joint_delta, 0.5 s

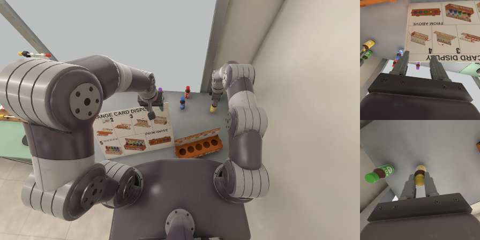R joints 5 62 11 66 -11 43 -68, 562 -260 116, -3 -13 -99, -95 31 -1, 25. L joints -17 -8 36 108 -5 31 18, 394 100 314, 21 -2 -98, 5 100 -1, 54. Torso joints 825. Base. Camera 11 -3 864, 50 -2 -87, -4 -100 0

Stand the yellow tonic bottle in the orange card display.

R536275606757466377627487 L500501500500500500500500
